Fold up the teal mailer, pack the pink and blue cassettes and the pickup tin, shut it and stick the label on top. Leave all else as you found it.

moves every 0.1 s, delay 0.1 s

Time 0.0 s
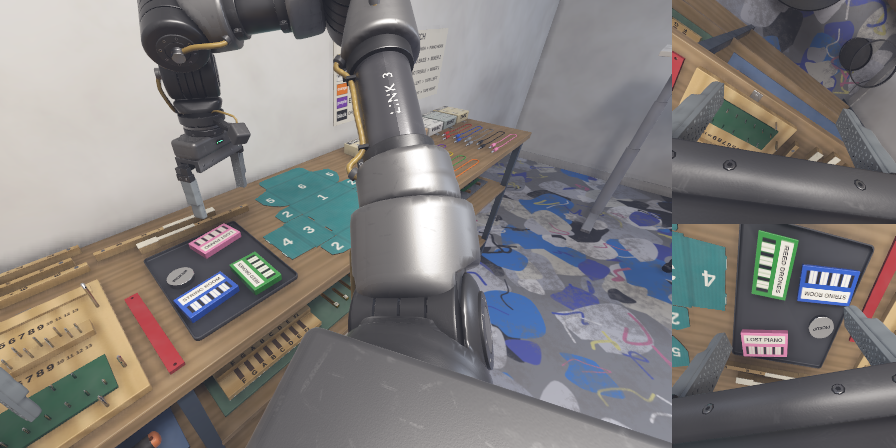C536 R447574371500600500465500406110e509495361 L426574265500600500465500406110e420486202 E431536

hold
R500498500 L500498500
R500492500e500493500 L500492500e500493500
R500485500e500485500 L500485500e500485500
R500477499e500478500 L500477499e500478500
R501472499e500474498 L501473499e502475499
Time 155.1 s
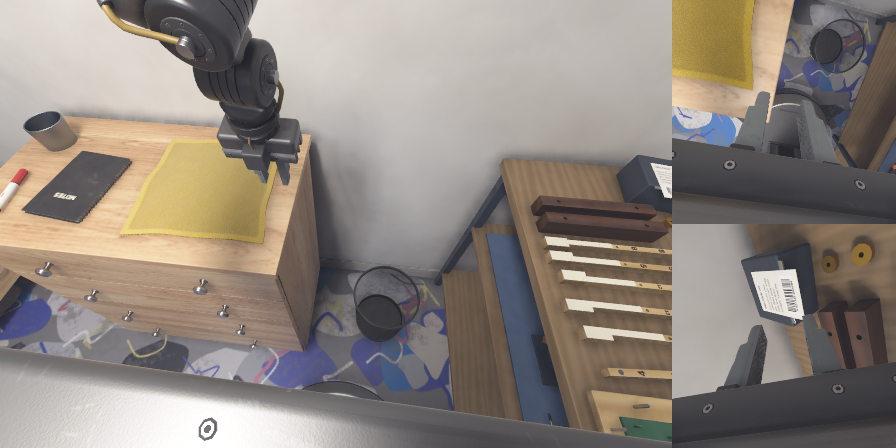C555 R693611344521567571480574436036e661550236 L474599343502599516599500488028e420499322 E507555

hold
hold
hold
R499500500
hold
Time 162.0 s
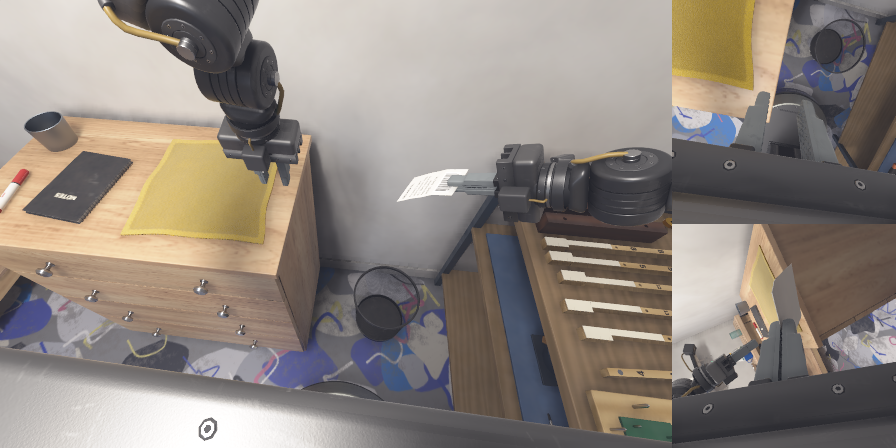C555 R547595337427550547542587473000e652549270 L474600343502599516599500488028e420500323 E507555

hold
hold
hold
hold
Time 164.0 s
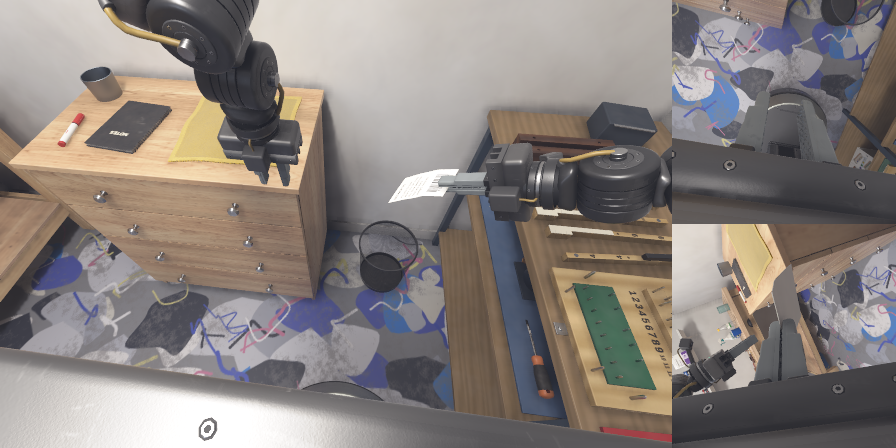C555 R546595337426550546542587473000e650549273 L474600343502599516599500488028e420500323 E507555

B427500500
B427500500
B427500501
B429500501
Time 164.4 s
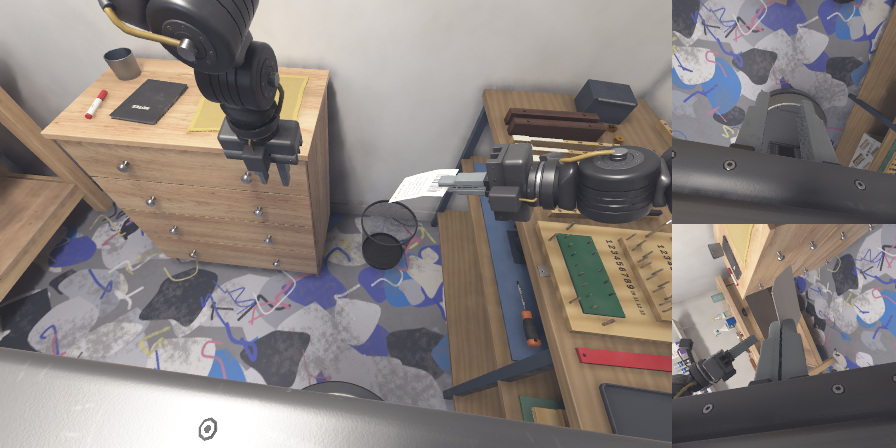C555 R546595337426550546542587473000e650549277 L474600343502599516599500488028e421500327 E507555

B431500501
B433500500
B439500500
B442500500
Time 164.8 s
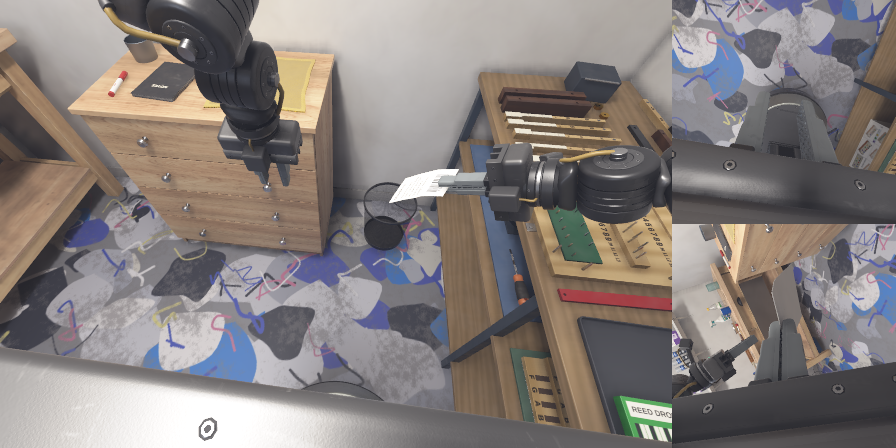C555 R546595337426550546542587474000e650549277 L474600343502599516599500488028e421500327 E507555

B447500501
B452500501
B458500501
B464500500
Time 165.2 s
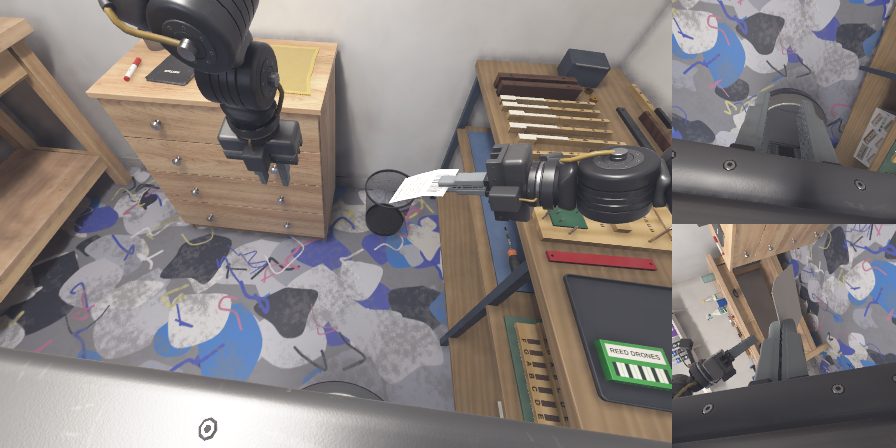C555 R546595337426550546542587474000e650549276 L474600343502599516599500488028e421500326 E507555

B471500500
B477500500
B485500500
B492500500
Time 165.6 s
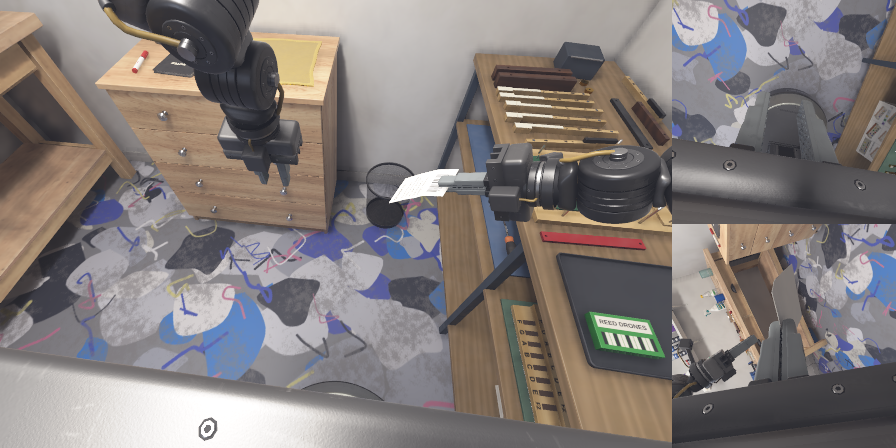C555 R546595337426550546542587474000e650549275 L474600343502599516599500488028e420500324 E507555

B498500498
B500500494
B500500488
B500500481
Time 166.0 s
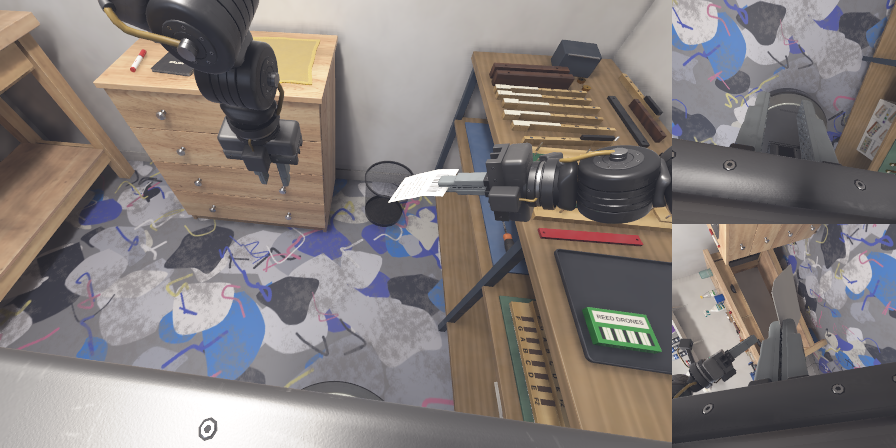C555 R546595337426550546542587473000e650549273 L474600343502599516599500488028e420500322 E507555

B500500474
L501499499 B500500467
R501500500 B500500462
B500500456
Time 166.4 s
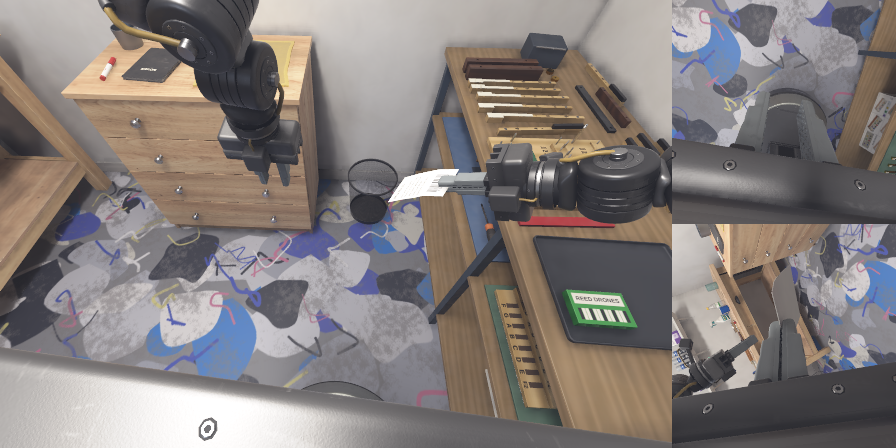C555 R546595337426550546542587473000e650549273 L474600343502599516599500488028e420500323 E507555

R501500499 L501500500 B500500451
B500500445
B500500440
B500500436
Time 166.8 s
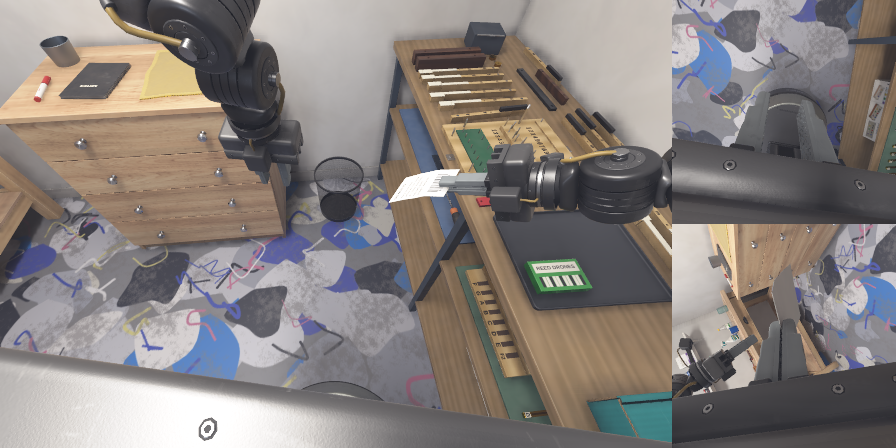C555 R546595337426550546542587473000e649549276 L474600343502599516599500488028e418500321 E507555

B500500432
L500500500 B500500428
B500500424
B500500422
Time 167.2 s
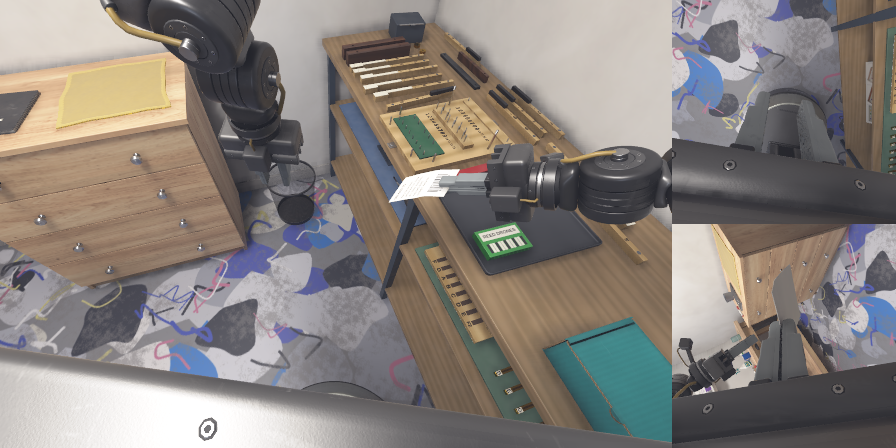C555 R546595337426550546542587473000e649549277 L474600343502599516599500488028e418500321 E507555

B500500418
R501500499 B500500417
B500500416
B500500413
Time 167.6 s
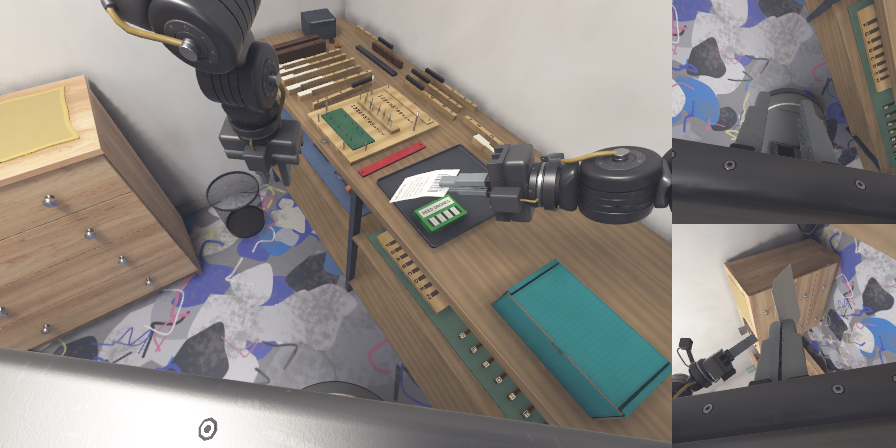C555 R546595337426550546542587473000e650549273 L474600343502599516599500488028e420500323 E507555

B500500414
B500500413
B500500414
B500500415
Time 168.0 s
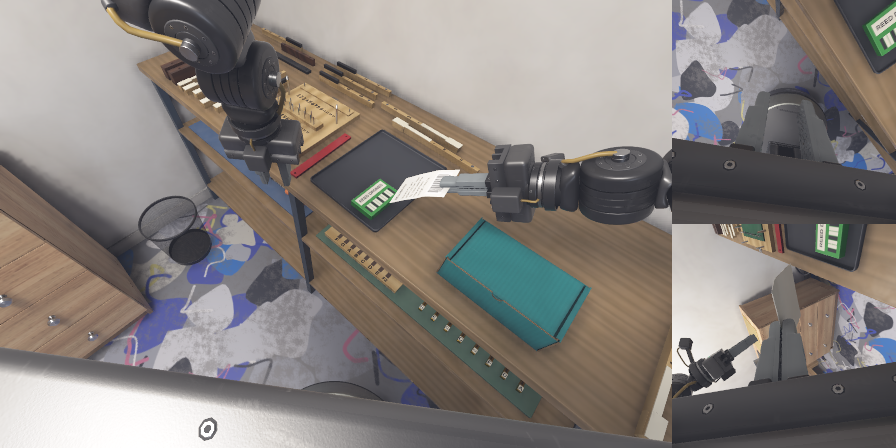C555 R546595337426550546542587473000e648549277 L474600343502599516599500488028e417500320 E507555

B500500416
B500500418
B500500420
B500500424
